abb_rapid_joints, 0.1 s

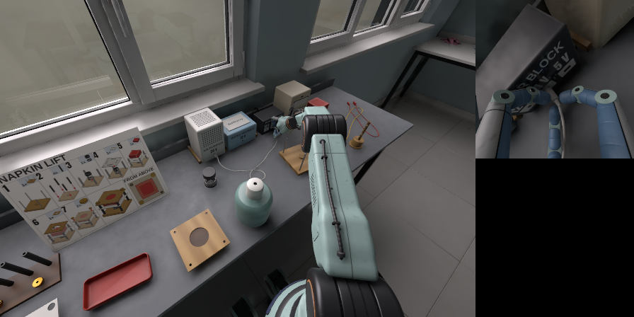R joints 43 66 52 -112 -29 -106, 624 -498 35, 69 -13 -71, -71 -25 -65, 17, tips 0 -16 132, 15 8 132, -15 9 132. Torso joints 212. Base. Camera 41 165 720, 56 -39 -74, -57 -82 0
MoveAbsJ [43.0,66.5,51.8,-112.0,-29.3,-106.3], vmax, fine, tool0;
g_MoveTo 17.2;
Set_thumb [0.0,-15.8,131.6];
Set_index [14.7,8.4,132.3];
Set_middle [-14.8,8.5,132.0];
Set_torso [212.5];
Set_base [0.0,0.0,0.0];

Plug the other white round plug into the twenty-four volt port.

MoveAbsJ [43.0,66.5,51.7,-112.2,-29.3,-106.0], vmax, fine, tool0;
g_MoveTo 21.0;
Set_thumb [0.0,-19.6,133.0];
Set_index [16.0,9.1,132.6];
Set_middle [-16.0,9.4,132.1];
Set_base [0.0,-0.2,0.0];
